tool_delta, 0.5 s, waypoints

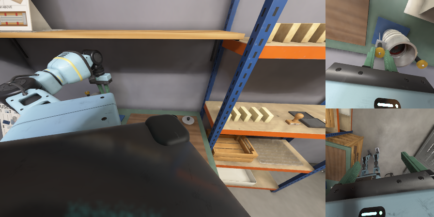R 459 115 -151, 1 100 0, 44 -1 -90, 110. L -353 341 586, 0 100 0, -100 0 8, 24. Base. Head 64 38. Camera 599, 0 62 79, 100 0 0

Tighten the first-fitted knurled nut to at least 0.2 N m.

R500500500 L499500499500499498515 B500500500 E500500
